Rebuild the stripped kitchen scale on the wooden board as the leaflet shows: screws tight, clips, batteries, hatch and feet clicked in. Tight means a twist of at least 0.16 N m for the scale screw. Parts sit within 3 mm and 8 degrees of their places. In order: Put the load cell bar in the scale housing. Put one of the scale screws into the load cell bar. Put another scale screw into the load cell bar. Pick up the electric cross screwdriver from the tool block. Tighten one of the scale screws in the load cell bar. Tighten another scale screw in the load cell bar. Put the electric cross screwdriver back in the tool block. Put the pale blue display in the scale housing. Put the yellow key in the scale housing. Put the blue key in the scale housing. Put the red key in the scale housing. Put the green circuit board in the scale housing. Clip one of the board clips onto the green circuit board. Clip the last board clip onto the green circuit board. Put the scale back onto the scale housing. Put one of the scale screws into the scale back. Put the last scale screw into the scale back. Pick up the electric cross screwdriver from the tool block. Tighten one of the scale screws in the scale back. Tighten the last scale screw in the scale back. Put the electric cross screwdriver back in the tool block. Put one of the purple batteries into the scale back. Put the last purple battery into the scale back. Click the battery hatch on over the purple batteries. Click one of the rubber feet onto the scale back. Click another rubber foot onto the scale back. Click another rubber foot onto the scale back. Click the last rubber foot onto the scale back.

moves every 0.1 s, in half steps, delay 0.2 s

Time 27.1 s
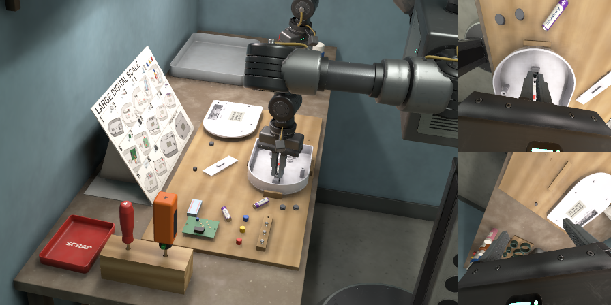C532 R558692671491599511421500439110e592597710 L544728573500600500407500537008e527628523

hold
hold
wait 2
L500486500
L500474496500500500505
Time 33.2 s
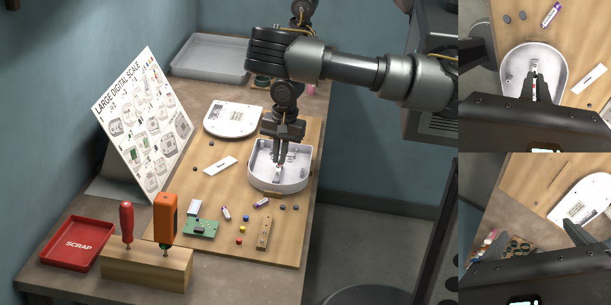C532 R558692672491599511421500439110e592597710 L545719576500600500407500536008e528620524

L500520502
L500514500
hold
hold
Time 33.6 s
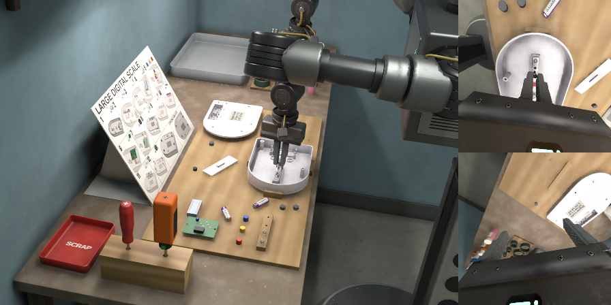C532 R558692671491599511421500439110e592597710 L545723578500600500407500536008e528623528

hold
hold
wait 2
L499500494
L497502490
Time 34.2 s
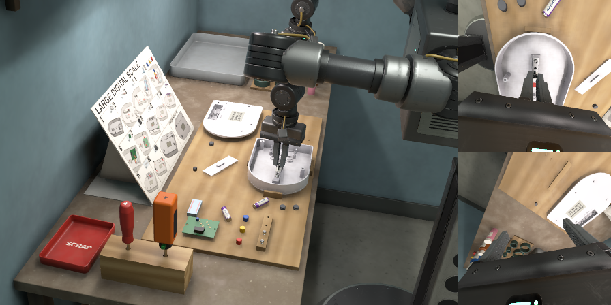C532 R558692671491599511421500439110e592597710 L545723578499600500407499536008e528624529

L497504492
L498504496
L500504498
L500504500
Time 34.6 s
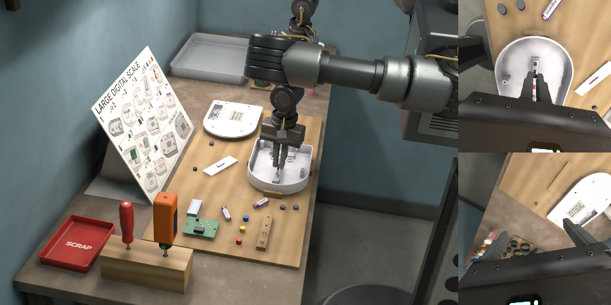C532 R558692671491599511421500439110e592597710 L545723577499600500407499536008e527624527

L500506500
L500506500
hold
hold
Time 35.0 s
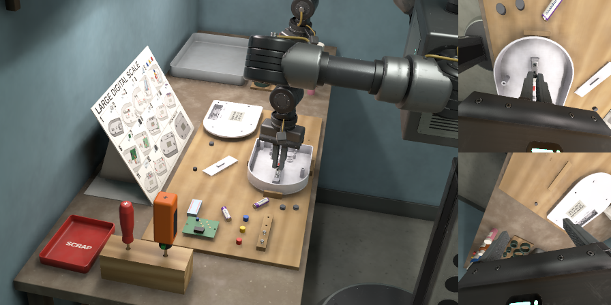C532 R558692671491599511421500439110e592597710 L545724577499600500407499536008e527625527

hold
L502508500
L502516500
L500516500
L498512500
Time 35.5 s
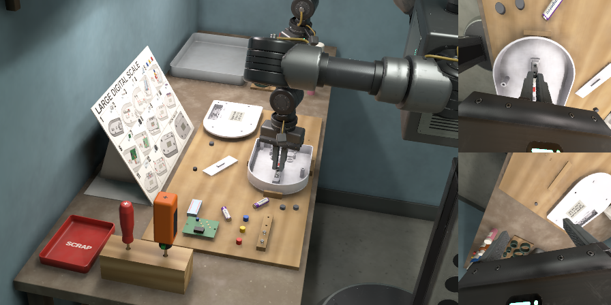C532 R558692671491599511421500439110e592597710 L545726577499600500407500536008e527626527

hold
hold
hold
L500502500500500500514
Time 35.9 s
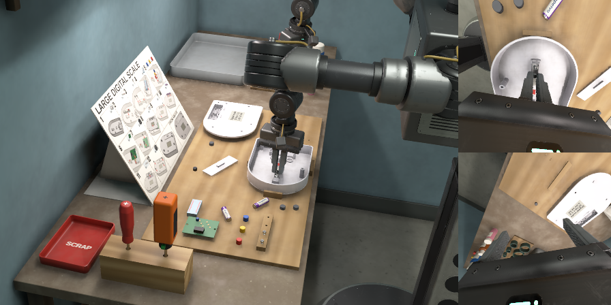C532 R558692671491599511421500439110e592597710 L545728577499600500407499536008e527628528

L500500500500500500507
hold
hold
hold
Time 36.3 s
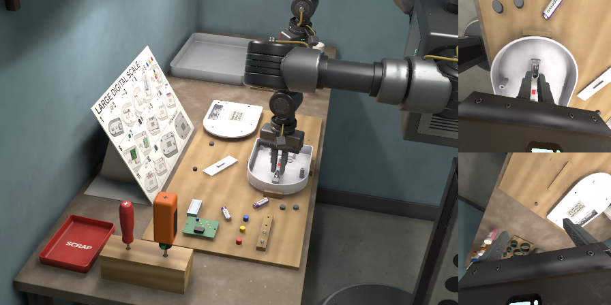C532 R558692671491599511421500439110e592597710 L545728577499600500407500536015e527628528

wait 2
L502486500
L500474498500500500540
L487466479504490498540
L476464457506478497540e497470430
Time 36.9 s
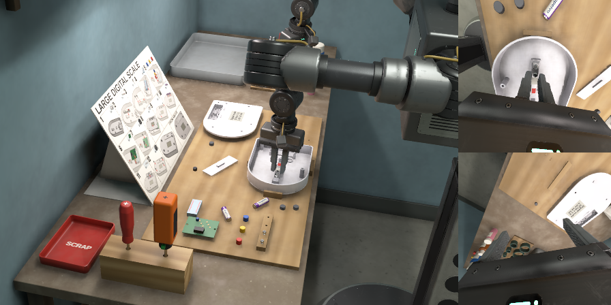C532 R558692671491599511421500439110e592597710 L545727577499600500407500536015e527627527

L463456432510466497540e503464397
L456450419512458497540
L451446413514454498500
L451446415514454500500
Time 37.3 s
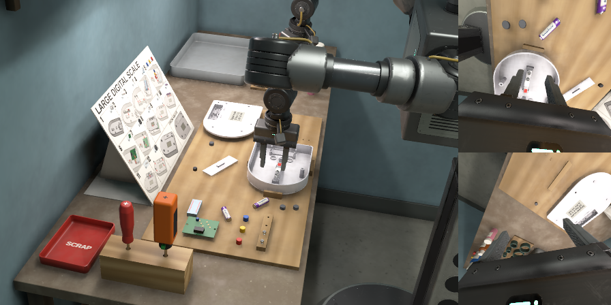C532 R558693672491599511421500439110e592597710 L539718567501600505402500518052e527621514

L451446415514454500500
L449448416512456501500e547476379
L447448414512454502500e554480386
L447450412513454504500e559488394
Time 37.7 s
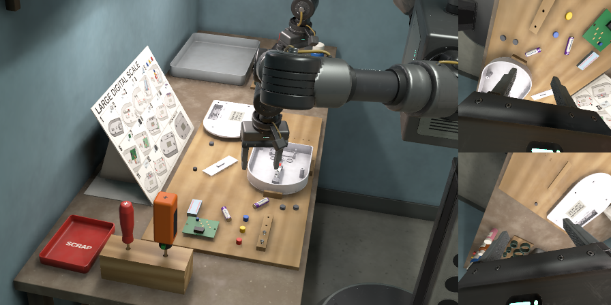C532 R558692671491599511421500439110e592597710 L528706549497599516401500485070e533616485

L449452412513454504500e563492404
L449452414513454506500
L447454412511454509500
L445454412509456509500
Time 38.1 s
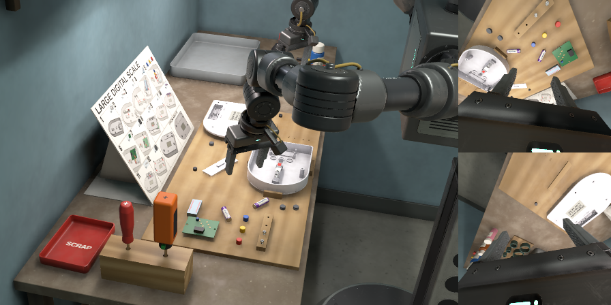C532 R558692671491599511421500439110e592597710 L517696530488597523412500453070e546613462

L445454412509456509500
L447456410509454509500
L447456410507454511500e546498462
L447458410505454511500
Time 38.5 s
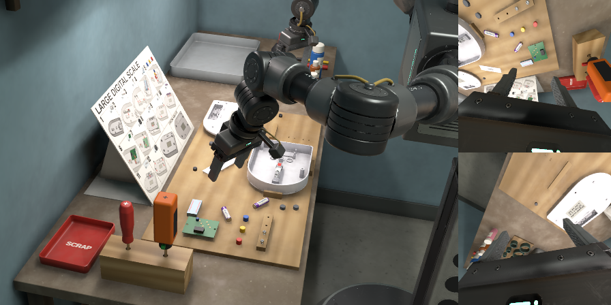C532 R558692671491599511421500439110e592597710 L506686511474594524432500427070e558614448

L447460412506454513500
L449466414506456513500
L456472425503464512500
L464478438501470508500
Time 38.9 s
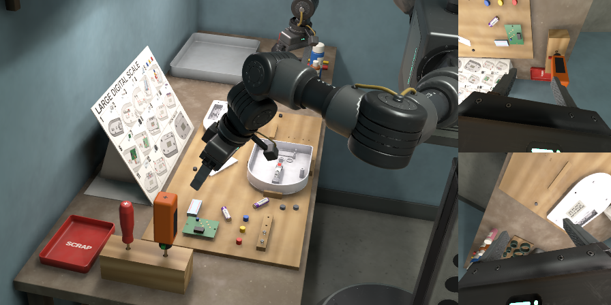C532 R558692671491599511421500439110e592597710 L494677493459590518460500408070e567614440

L475484461501480506500
L485492478500488504500
L495500489
L500508496
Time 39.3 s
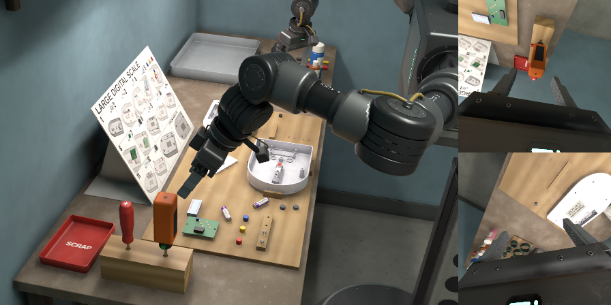C532 R558692671491599511421500439110e592597710 L488673481452587511478500403070e570615438

hold
hold
hold
hold
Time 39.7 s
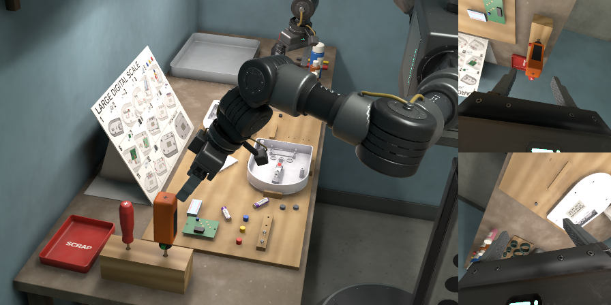C532 R558692671491599511421500439110e592597710 L487674480451587511479500402070e570616438

hold
L484526504500498500500
L468552506e476506515
L461566507e472510518
L461562507e470512520
L463564507
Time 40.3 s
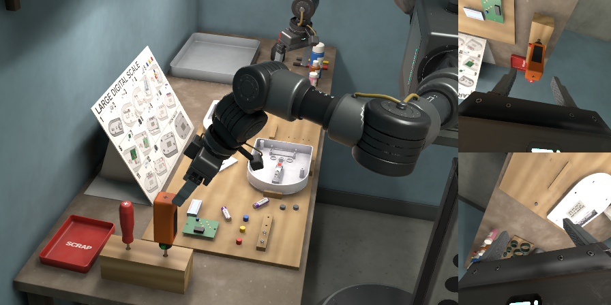C532 R558692671491599511421500439110e592597710 L485678481451587510480500402070e567617439

L467560508
L473552507
L478538505
L488520501
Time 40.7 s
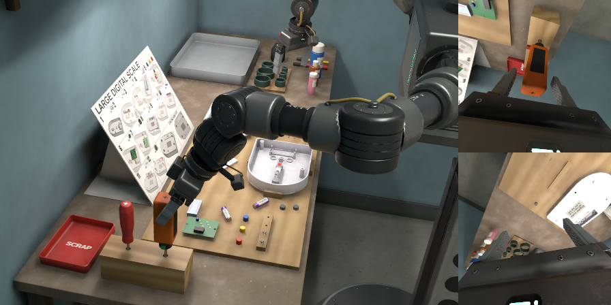C532 R558692671491599511421500439110e592597710 L476693482452587510480500402070e561620444

L496506500
hold
L502500500500500500460
L500500500500500500460
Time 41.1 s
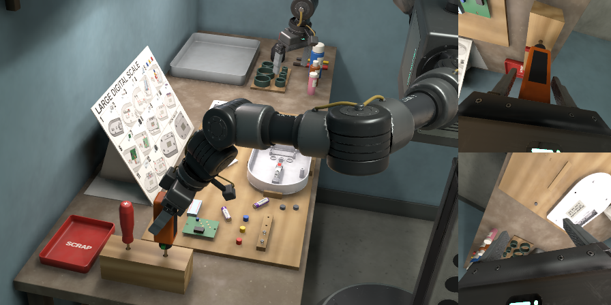C532 R558692671491599511421500439110e592597710 L473698483452587510480500402070e558622446

L500500500500500500460
L500500502500500500460
L502500500500500500460
L502500500500500500490
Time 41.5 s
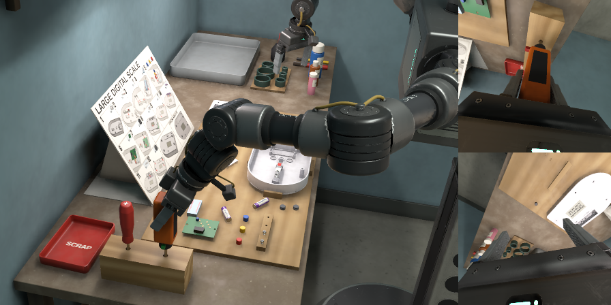C532 R558692671491599511421500439110e592597710 L473698483451587510480500402046e558622446

L500500500500500500490
L500500500500500500490
hold
hold
hold
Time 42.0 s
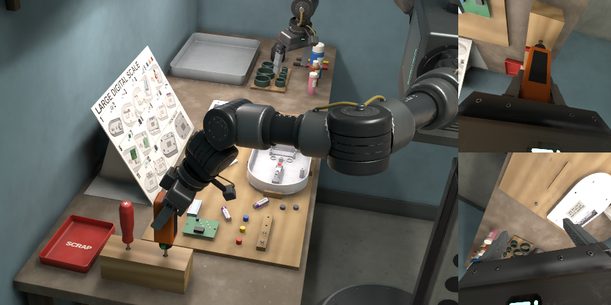C532 R558692671491599511421500439110e592597710 L473698483451587510480500402042e558622446

hold
L500474502
L500448502
L500430502
L502428502e504468501
L500428502e506466501
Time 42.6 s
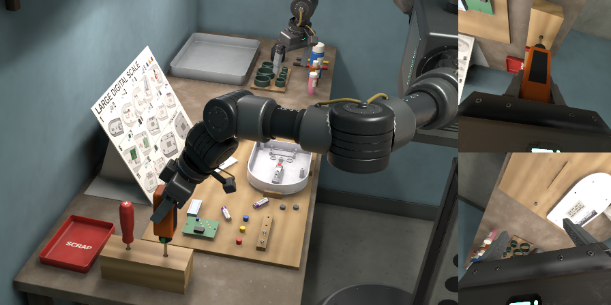C532 R557692671491599511421500439110e592597710 L473692483451587510480500402042e559621445

L502438504500502500500
L517460522500510500500
L534478548500520500500
L553488572500530500500
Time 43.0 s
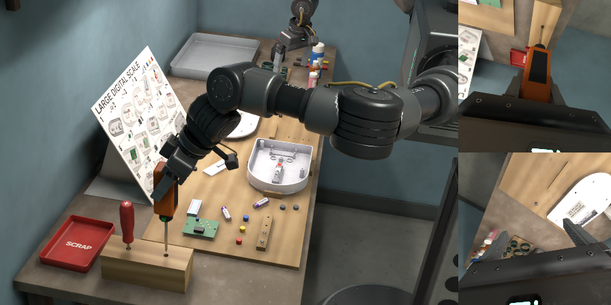C532 R558692671491599511421500439110e591597710 L474678484451587511479500402042e560614446

L564488591500538500500
L571490598500540500500e504490500
L571492598500542500500e499490504
L573494598500542500500e495490507
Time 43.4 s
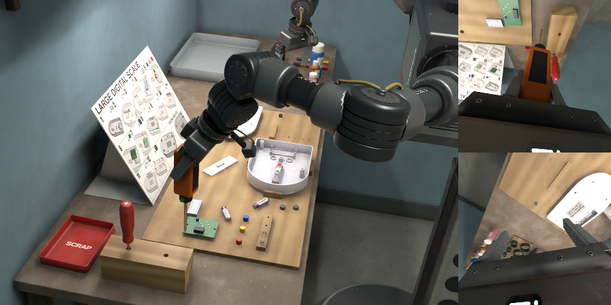C532 R558692671491599511421500439110e591597710 L483676497454587520461500408042e562614444

L573494598502542500500e490490513
L570496596502542498500e484488518
L572498596500542498500e477488525
L573498598500542500500e472486532
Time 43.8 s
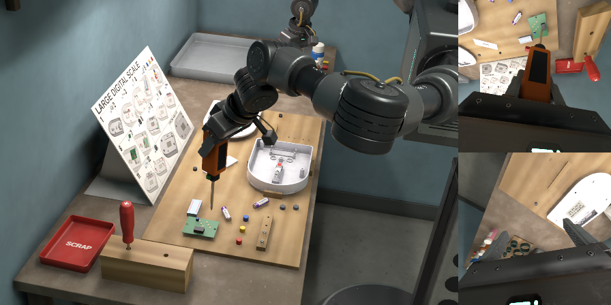C532 R558692671491599511421500439110e591597710 L500675520463587533433500426042e561611446

L572500596500540500500e468486536
L572500596502542500500e465488543
L572502594502542498500e462486549
L574504596502542498500e459484558
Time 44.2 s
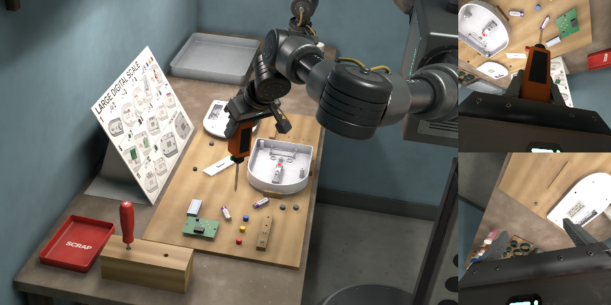C532 R558692671491599511421500439110e592597710 L515675540474587542414499449042e555609452

L574504596500540500500
L572504594500540500500
L569506588500540500500
L560510575500534500500
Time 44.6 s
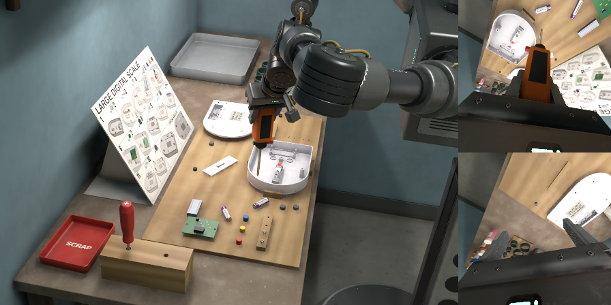C532 R558692671491599511421500439110e591597710 L530676560488587548403500477042e546606464

L548514561502526500500
L533512540502518500500
L521510522500512500500
L509516509e492508515
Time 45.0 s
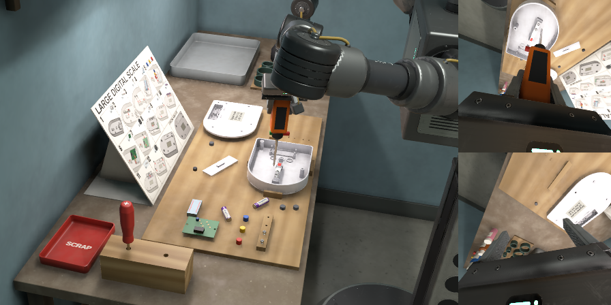C532 R558692672491599511421500439110e591597710 L542679575499587550400500499042e538606478

L502524502e495510507
L500520500
L500512498
hold
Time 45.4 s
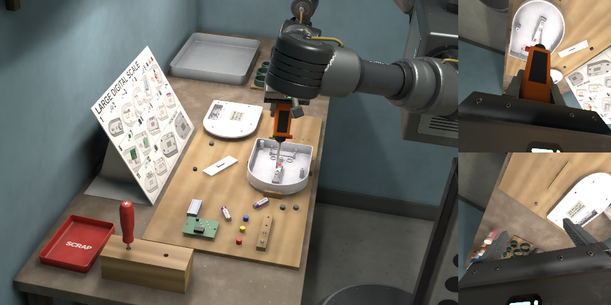C532 R558692671491599511421500439110e591597710 L543683576501587550400500503042e536608482

L502500500
hold
hold
hold
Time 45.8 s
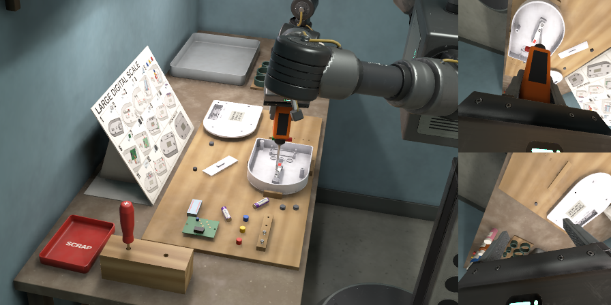C532 R558692671491599511421500439110e592597710 L544685576501587550400500503042e536609483

L501502496
L501506496
L501510496
L500510498
L500510500
